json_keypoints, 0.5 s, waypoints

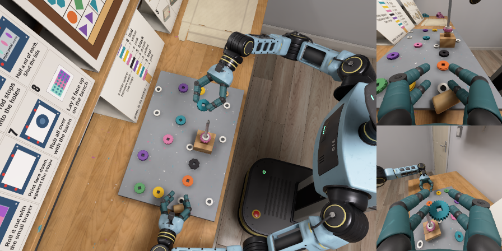R 525 -33 316, 31 87 -38, 94 -34 0, 34, tips 19 -25 131, 19 25 131, -19 27 132, -19 -27 132. L 534 252 78, 0 -93 -37, -100 0 0, 33, tips 19 25 131, 19 -25 131, -19 -25 131, -19 25 131. Base. Camera 463 433 1264, 9 -37 -93, -97 -26 1
{"right": {"points": [487.2, -136.9, 361.5, 499.5, -23.5, 315.6, 550.0, -41.6, 315.8], "thumb": [18.6, -25.2, 130.9], "index": [18.6, 24.6, 130.9], "middle": [-18.6, 27.1, 131.8], "ring": [-18.6, -27.2, 131.6]}, "left": {"points": [533.3, 363.5, 123.0, 507.0, 252.2, 78.0, 560.2, 252.3, 78.0], "thumb": [18.6, 24.7, 131.2], "index": [18.6, -24.8, 131.2], "middle": [-18.6, -25.0, 131.0], "ring": [-18.6, 25.0, 131.2]}, "base": [0.0, 0.0, 0.000]}

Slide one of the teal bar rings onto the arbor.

{"right": {"points": [459.7, -99.2, 347.2, 471.3, 14.6, 302.2, 521.9, -3.2, 302.3], "thumb": [18.6, -24.7, 131.1], "index": [18.6, 24.7, 131.0], "middle": [-18.6, 16.3, 128.7], "ring": [-18.6, -15.9, 128.1]}, "left": {"points": [533.3, 363.4, 123.2, 506.8, 252.1, 78.1, 560.6, 252.2, 78.2], "thumb": [18.6, 24.9, 131.3], "index": [18.6, -25.1, 131.3], "middle": [-18.6, -24.7, 131.4], "ring": [-18.6, 25.0, 131.6]}, "base": [0.0, -0.2, 0.000]}
